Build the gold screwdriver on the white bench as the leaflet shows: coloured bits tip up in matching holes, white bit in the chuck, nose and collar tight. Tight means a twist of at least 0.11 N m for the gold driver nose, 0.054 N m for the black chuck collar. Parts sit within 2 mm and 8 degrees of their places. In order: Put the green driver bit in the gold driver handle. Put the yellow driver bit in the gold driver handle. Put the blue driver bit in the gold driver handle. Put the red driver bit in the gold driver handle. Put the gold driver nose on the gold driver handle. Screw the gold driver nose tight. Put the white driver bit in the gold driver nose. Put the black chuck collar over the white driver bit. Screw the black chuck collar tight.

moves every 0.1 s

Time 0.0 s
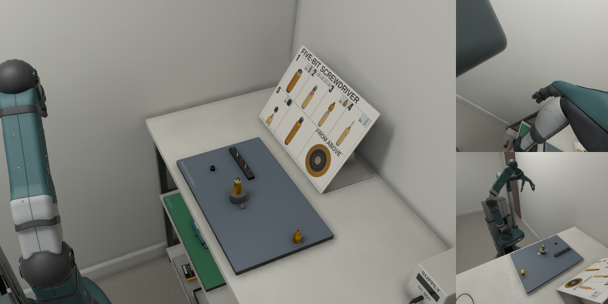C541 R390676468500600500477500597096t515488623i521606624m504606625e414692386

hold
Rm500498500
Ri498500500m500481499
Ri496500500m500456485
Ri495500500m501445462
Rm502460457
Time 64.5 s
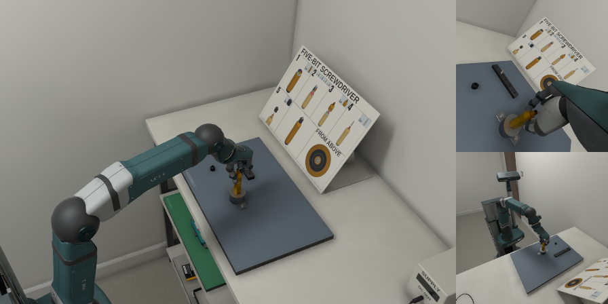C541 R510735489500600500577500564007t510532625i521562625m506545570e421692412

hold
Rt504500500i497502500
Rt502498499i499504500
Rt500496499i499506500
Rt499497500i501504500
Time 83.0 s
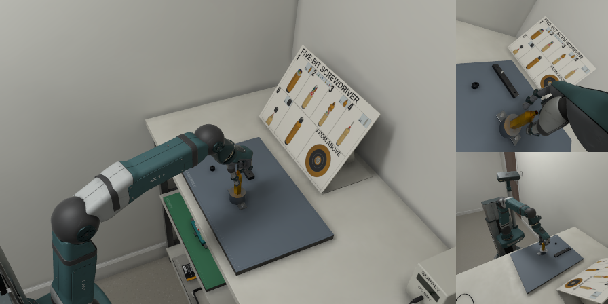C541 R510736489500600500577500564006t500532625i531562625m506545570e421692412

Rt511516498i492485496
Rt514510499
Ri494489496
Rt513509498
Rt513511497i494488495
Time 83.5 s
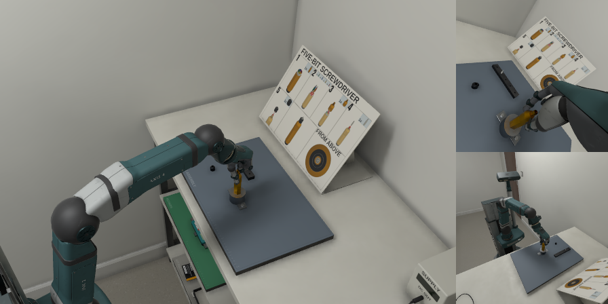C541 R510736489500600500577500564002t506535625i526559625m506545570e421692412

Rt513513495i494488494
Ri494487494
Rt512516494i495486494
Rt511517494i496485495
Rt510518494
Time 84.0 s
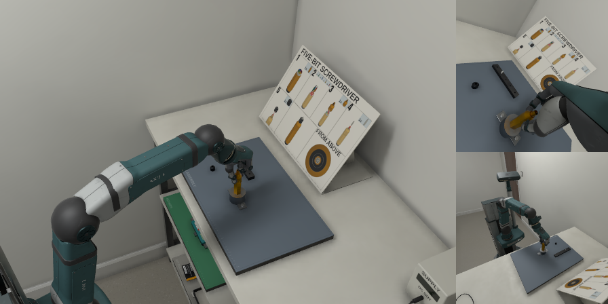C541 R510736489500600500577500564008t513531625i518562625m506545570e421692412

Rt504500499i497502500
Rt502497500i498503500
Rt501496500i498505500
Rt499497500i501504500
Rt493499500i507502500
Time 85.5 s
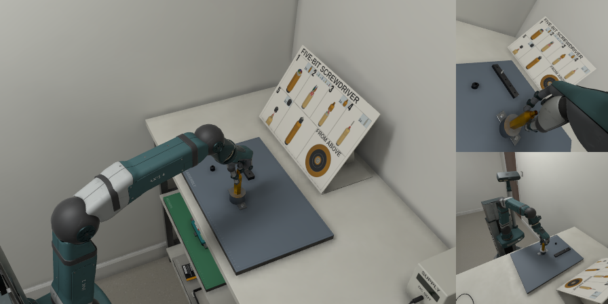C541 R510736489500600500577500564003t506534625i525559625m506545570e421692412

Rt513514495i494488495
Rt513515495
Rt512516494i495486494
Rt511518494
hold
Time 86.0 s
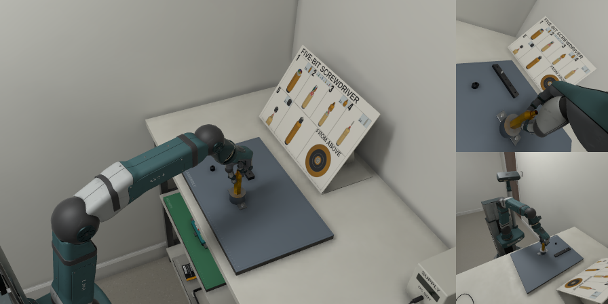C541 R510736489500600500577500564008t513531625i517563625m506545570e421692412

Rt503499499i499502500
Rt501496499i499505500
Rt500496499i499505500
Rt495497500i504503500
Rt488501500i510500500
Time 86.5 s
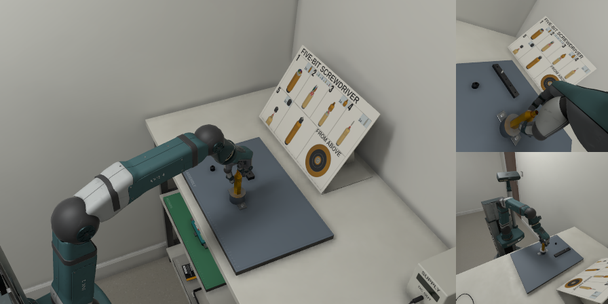C541 R510736489500600500577500564014t517527624i515567625m506545570e421692412

Rt484505500i514495500
Rt487507500i512493500
Rt496509500i504491499
Rt506513499i496488497
Rt512516498i492485495
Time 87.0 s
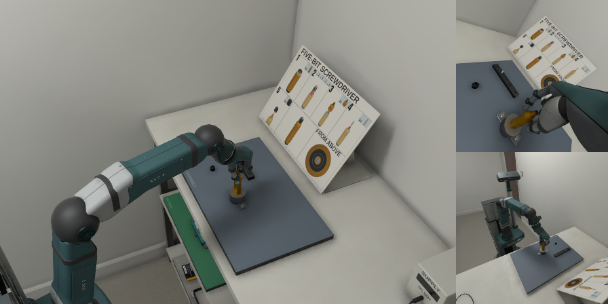C541 R510736489500600500577500564000t502536625i529558624m506545570e421692412

Rt514510499i494489497
Rt514509499
Rt514510498i495489496
Rt514511497i494488495
Rt514513496i494488494
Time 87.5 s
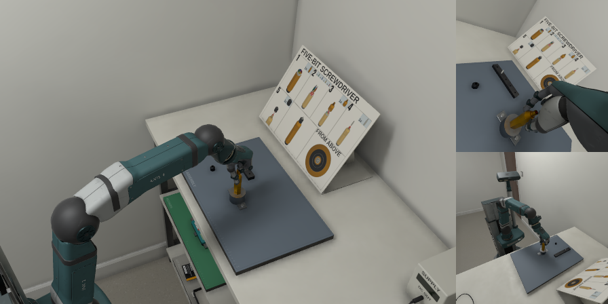C541 R510736489500600500577500564003t505534625i526559626m506545570e421692412

Rt514514495i494487494
Rt514515494i494487494
Rt514516494
hold
Rt508499500i497502500
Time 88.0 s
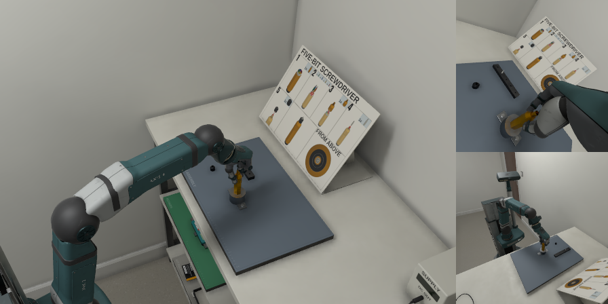C541 R509736490500600500577500564007t510531624i517562625m506545570e421692412

Rt507496500i497505500
R501500498500501500500t507496500i498506500
R501500499t499497500i501504500
Rt492499500i508501500
Rt485504500i513496500
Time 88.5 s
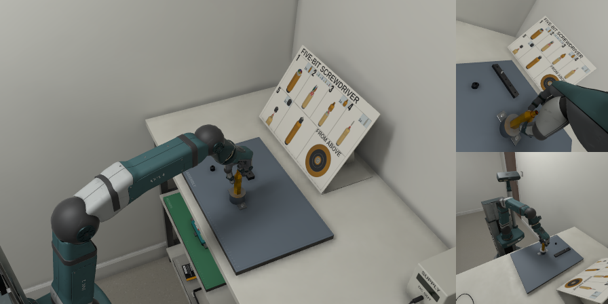C541 R510736489500600500577500563015t513526625i518568625m506545570e421692412

Rt485507500i513493500
Rt492509500i507492500
Rt503511499i499490498
Rt511515498i494486496
Rt513515497i493485495
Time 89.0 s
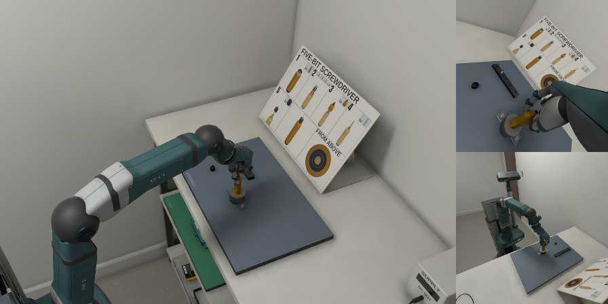C541 R510736489500600500577500563000t503537624i529558625m506545570e421692412

Rt513509499i494489496
Rt513509498
Rt513510497i493488495
Rt514511496
Rt515513495i494488494
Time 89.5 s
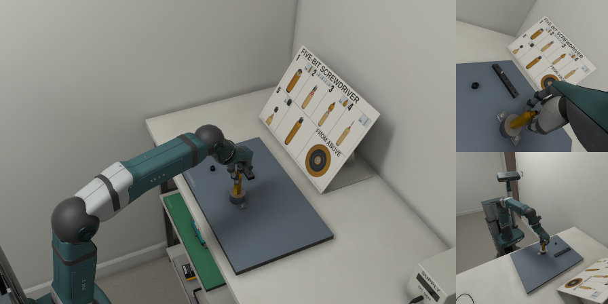C541 R510736490500600500577500563002t504535624i524559625m506545570e421692412

Ri494488494
Rt516515495
Ri497486495
hold
Rt508495501i498504501
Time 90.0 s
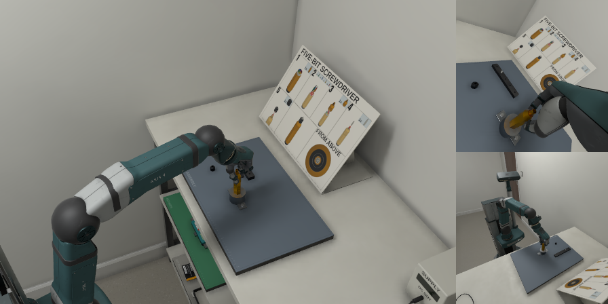C541 R510736489500600500577500563004t509534624i517562625m506545570e421692412

Rt509492501i498507501
Rt507493501i499507500
Rt497497500i505503500
Rt488502500i511499500
Rt485506500i514494500
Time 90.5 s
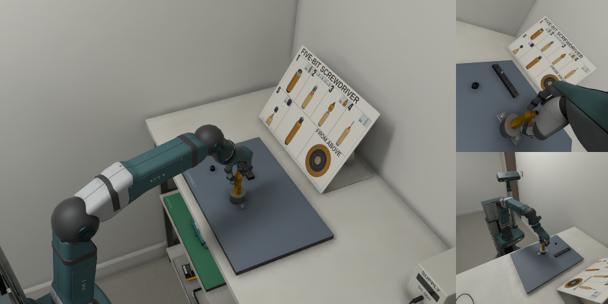C541 R510736489500600500577500563015t511526625i521568626m506545570e421692412

Rt489508500i510493500
Rt498510500i502491499
Rt507514499i495487497
Rt512516497i492484494
Rt514510498i494489496
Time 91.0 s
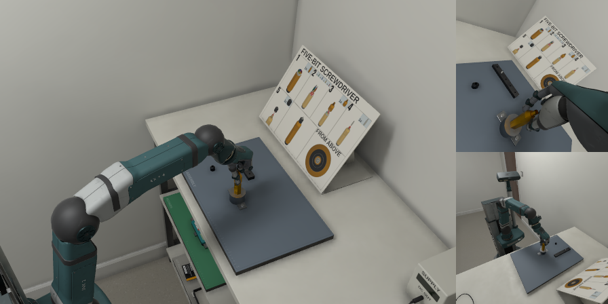C541 R510736489500600500577500563000t503537625i528558625m506545570e421692412

hold
Rt513510497i494489495
Rt513512497
Rt514513496i494488495
Rt515514495
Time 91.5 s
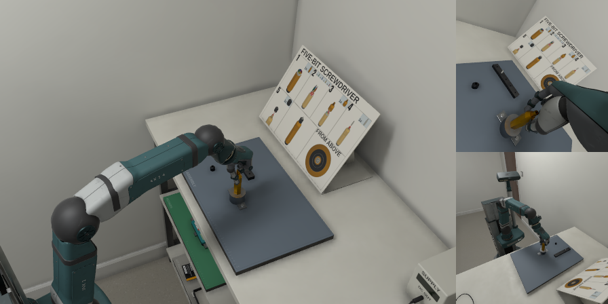C541 R510736490500600500577500563003t505535625i524560625m506545570e421692412

Ri495487495
Rt516516495
hold
Rt509497500i497503500
Rt508494500i497507500
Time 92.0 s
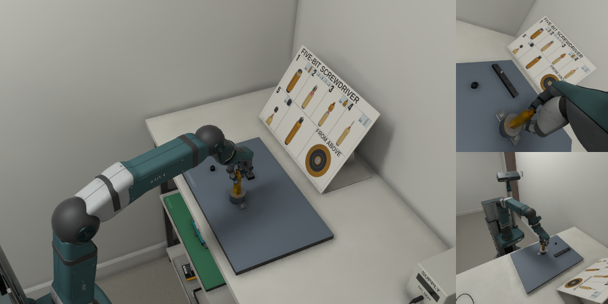C541 R510736489500600500577500563006t509533624i517562625m506545570e421692412

Rt508493500i498507500
Rt500497500i503504500
Rt490500500i509500500
Rt485505500i514496500
Rt486507500i513493500
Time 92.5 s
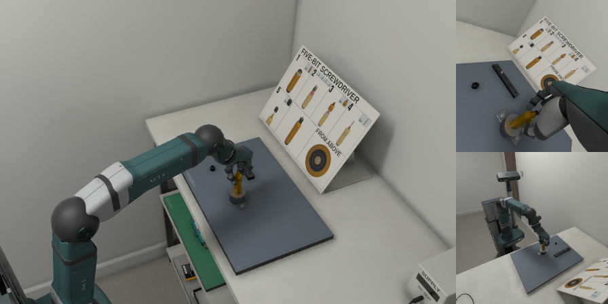C541 R510736489500600500577500563014t510527624i521568625m506545570e421692412

Rt495509500i506492499
Rt504512500i497488498
Rt511515498i492485496
Rt514510499
hold
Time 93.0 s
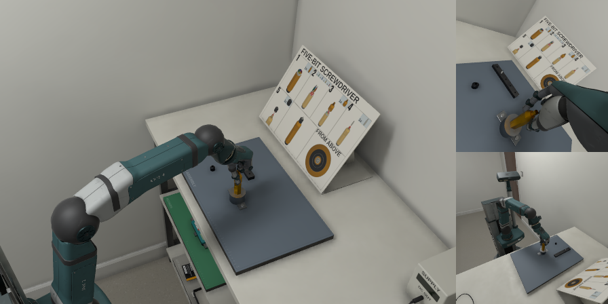C541 R510736489500600500577500563000t504537625i528558625m506545570e421692412

Rt513510498i495489495
Rt513511497i494489495
Rt513512496
Rt514513496i494488495
Rt515513495
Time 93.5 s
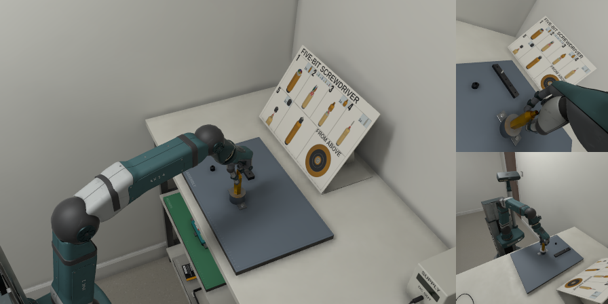C541 R510736490500600500577500563003t505534624i524560625m506545570e421692412

R500500499t515514495i495487494
hold
Rt509498501i496503500
Rt507495501i499505500
Rt506494501i499506500
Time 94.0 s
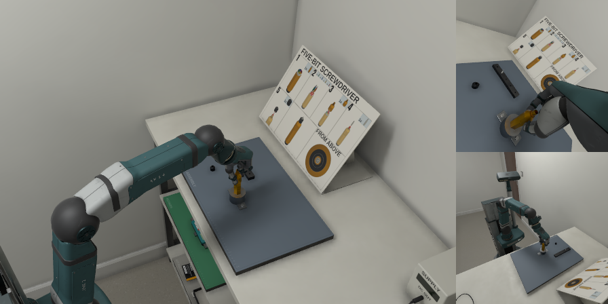C541 R509736489500600500577500563010t511530625i518565625m506545570e421692412

Rt501496500i502504500
Rt494499500i506501500
Rt489503500i510497500
Rt488507500i511494500
Rt493508500i507493500
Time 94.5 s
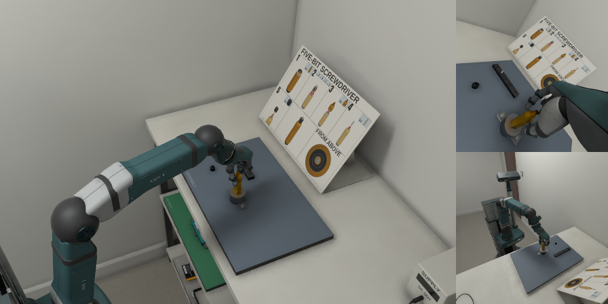C541 R509736489500600500577500563012t504528625i526566625m506545570e421692412

Rt502510499i500490498
Rt510514498i494486496
Rt513515497i492484495
Rt513509499i493489497
Rt513509499i494489496
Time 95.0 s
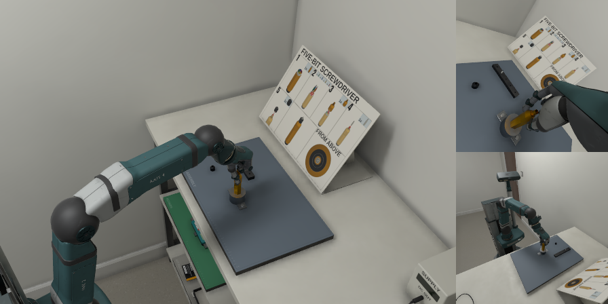C541 R510736489500600500577500563000t504537625i528558625m506545570e421692412

hold
Rt512511497i495489495
Rt513511497
hold
Rt514512497i496488495
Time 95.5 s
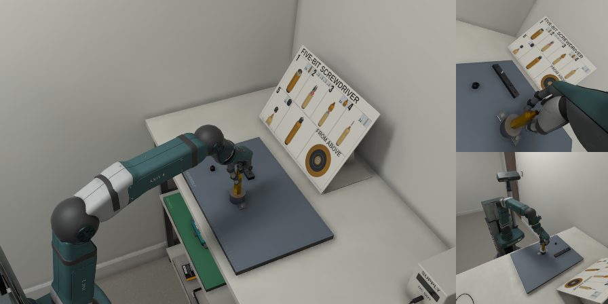C541 R509736489500600500577500563002t505535625i525560625m506545570e421692412

Ri496488495
Rt513513496
Rt502497500i499503500
Rt501495500i501506500
Rt500495500i502506500
Rt498498500i504502500
Rt495501500i505499500
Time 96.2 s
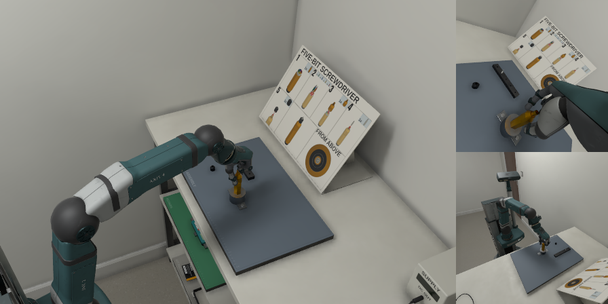C541 R509736489500600500577500563011t505529624i525566625m506545570e421692412

Rt494504500i505496500
Rt495505500i504496500
Rt501507500i500493499
Rt508512499i495489497
Rt513515498i492485496
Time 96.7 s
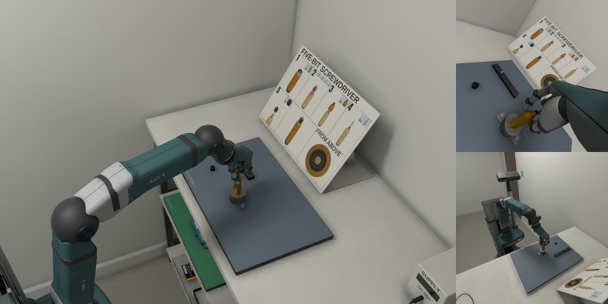C541 R510736489500600500577500563002t501535624i530559624m506545570e421692412

Rt514510499i493489497
hold
Rt513509499i496489496
Ri496489496
hold
Rt512510498
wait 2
Ri496489495
Rt509514497i496487495
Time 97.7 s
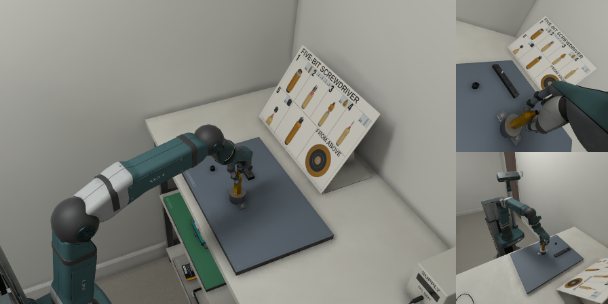C541 R509736490500600500577500563002t504535625i525559625m506545570e421692412

Rt505508498i499493497
Rt499499500i503502500
Rt498495500i504505500
Rt501494500i500506500
Rt506493500i495506500
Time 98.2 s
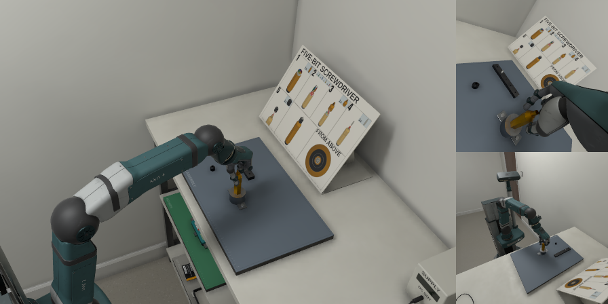C541 R509736489500600500577500563009t503531624i527564625m506545570e421692412

Rt511494500i490505500
Rt511496500i489504500
R500500500500500500500t499501500i501500500
Rt502499500i498500500m500499504
Rt503499500i497500500
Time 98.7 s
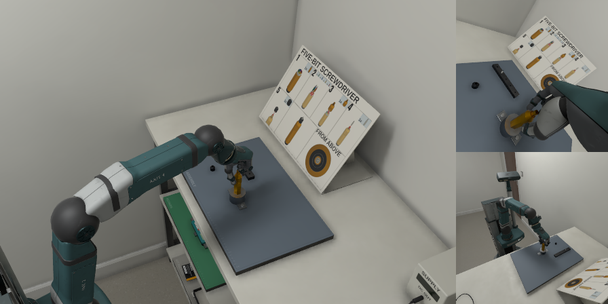C541 R510736489500600500577500563014t511527624i520568625m506544571e421692412

Rt505495500i495503500m500499504
R500499500t502496500
R500497500
R500489500
R500479500
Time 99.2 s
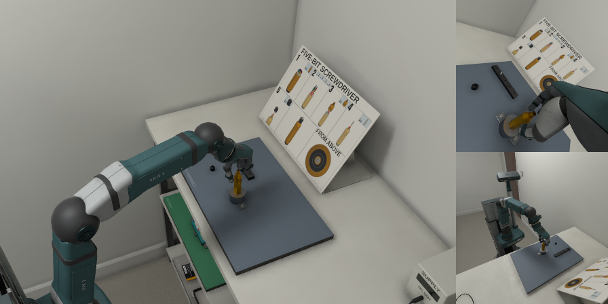C541 R509733489500600500577500563019t515523624i515571625m506543574e421692412

R500468505499497499500
R500461511498494498500
R500472527497490497500
R500491544497488497500
R501508554497487497500
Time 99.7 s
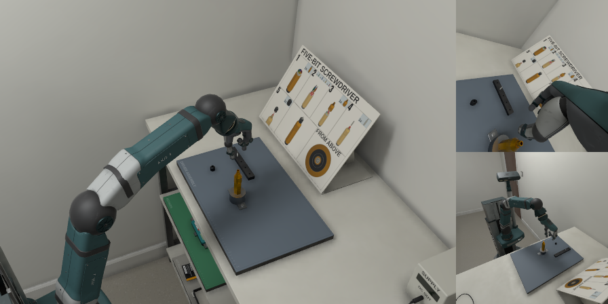C541 R510721502504600496567500574020t515523624i515571625m506544574e428694420

R501516554497487497500
R499521552498487496500
R499527551498488496500
R499532545498489496500
R499536539499490496500
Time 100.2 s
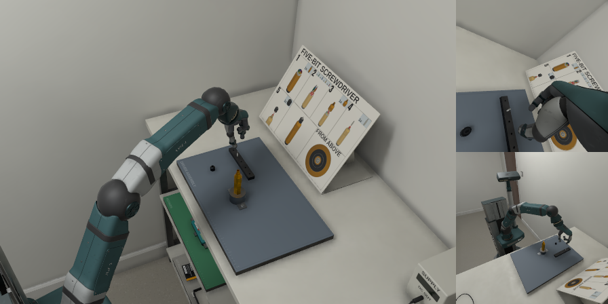C541 R511735527511599493549501587020t515523624i515571625m506544574e438703437

R498534528499492496500
R498530517499493496500
R499522508499493496500
R498516503498494496500
R498509501499496497500
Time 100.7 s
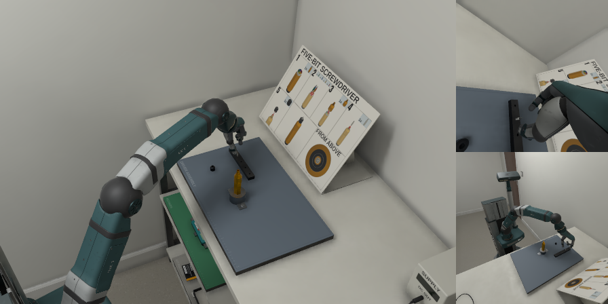C541 R511746534519598492539500592020t515523624i515571625m506544574e439705440

R499504501
hold
R500500500
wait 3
R500503500t500506500i500491500
R500506500i500490500
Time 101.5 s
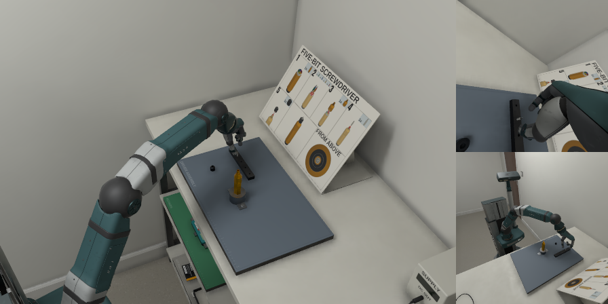C541 R510748534520598492537500593018t515524625i515569625m506543574e439705440

R500509500t500506500i500495500
R500510500t500505500i500497500
R500509500t500504500i500498500
R500507500t500503499i500495499m500500499
R500504500t500501500i500499500m500500499
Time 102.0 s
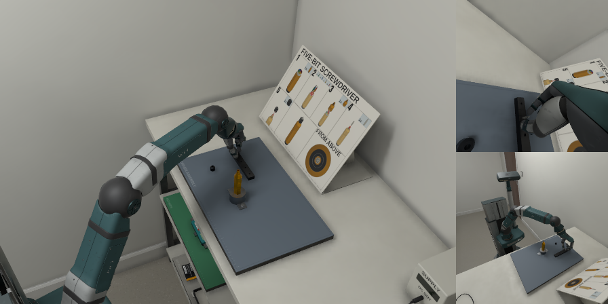C541 R510752534520598492537500593005t515532624i516561625m506544574e438705440

Rt500501500m500500501
R500501500m500500501
hold
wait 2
Rt500505500i501495500
hold
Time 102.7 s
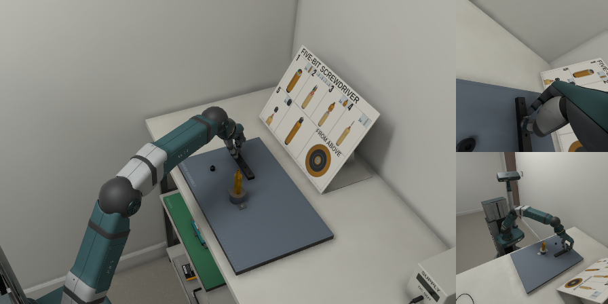C541 R510753534520598492537500593003t515533624i516560626m506543575e438705440

Rt500505500i501494500
Rt500505500i500494500
Rt500504500i500494500
Rt500501499i500497499
Rt500503498i501496498m500500498
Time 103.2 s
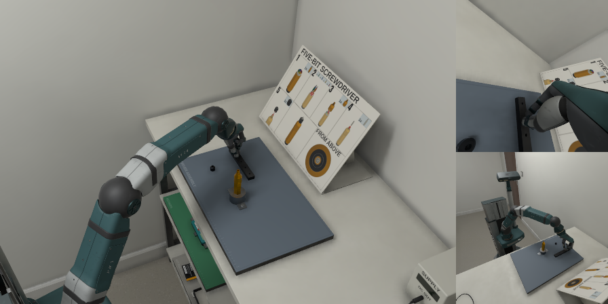C541 R510753534520598492537500593000t515538625i516554626m506543575e438705440

Rm500500497
Ri500497499m500500497
Rm500500497
hold
hold
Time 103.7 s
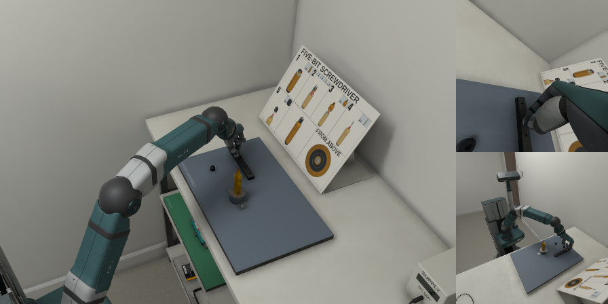C541 R510753534520598492537500593000t515538624i516554626m506544570e438705440

R500499500
R500497500
R500491500
R500484499
R500473495
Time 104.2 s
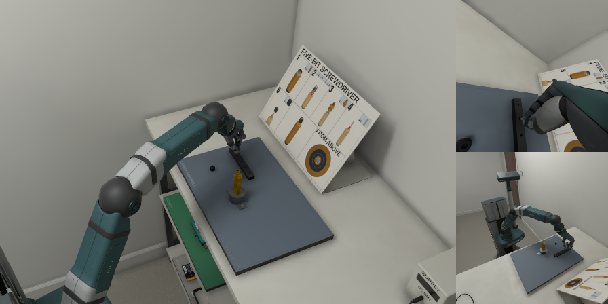C541 R510750534520598492537500593000t515538624i516554626m506544570e438705440

R500464489500501500500
R500460479500502500500
R500461470500503500500
R500466462500504500500
R499471458500505501500
